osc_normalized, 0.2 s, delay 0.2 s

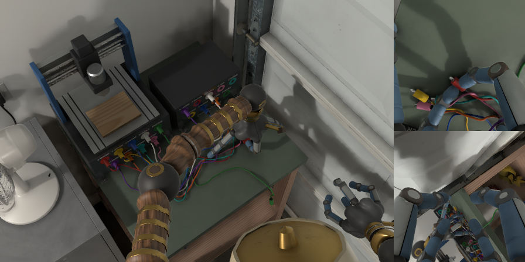R 545 -348 897, 85 17 -50, -34 90 -27, 61, tips 0 -40 179, 41 0 179, 0 41 179, -40 0 179. L 797 -85 824, 1 1 -100, -94 -35 -1, 8, tips 0 13 161, 134 -1 167, 0 -15 161, -140 -2 163. Base. Camera 4 114 2301, 50 -2 -87, -9 -100 -3

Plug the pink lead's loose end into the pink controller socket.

[0.000, 0.000, 0.000, 0.000, 0.000, 0.000, 0.36, 0.000, 0.000, 0.000, 0.000, 0.000, 0.000, 0.000, 0.000, 0.000, 0.000, 0.000, 0.000, 0.000, 0.000, 0.000, 0.000, 0.000, 0.000, 0.83, 0.000, 0.042, 0.013, 0.059, -0.001, -0.048, 0.000, -0.045, 0.020, -0.042, -0.001, -0.038, 0.000, 0.000, 0.000]
